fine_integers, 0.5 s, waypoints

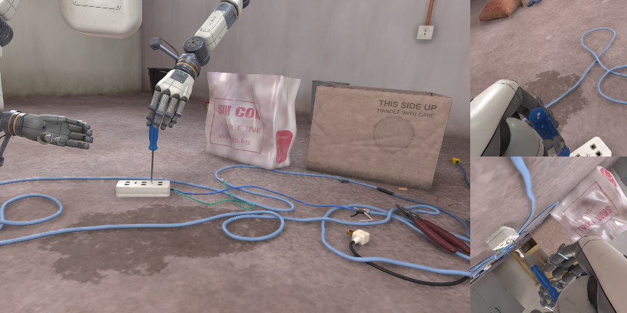R 391 -25 122, 74 67 3, -64 72 -28, 50, tips 15 14 124, 21 79 125, 4 79 125, -12 80 122, -27 82 109. L 435 163 188, -2 -36 -93, -97 24 -7, 10, tips 18 -34 124, 20 -59 126, 2 -59 124, -13 -52 122, -28 -55 109. Camera 1246 157 329, -93 25 -26, 24 97 7
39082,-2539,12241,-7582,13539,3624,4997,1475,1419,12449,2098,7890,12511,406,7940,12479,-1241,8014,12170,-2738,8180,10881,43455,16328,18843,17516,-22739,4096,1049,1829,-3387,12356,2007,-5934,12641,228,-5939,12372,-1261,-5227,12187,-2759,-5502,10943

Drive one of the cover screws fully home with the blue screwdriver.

39079,-2561,12218,-7585,13545,3620,4988,1477,1402,12471,2095,7910,12513,408,7959,12484,-1244,7995,12167,-2737,8184,10879,43820,16288,18630,6110,-27266,2108,50,1820,-6285,11056,1960,-4209,11923,462,-4609,11739,-1261,-5204,12187,-2791,-5582,10940
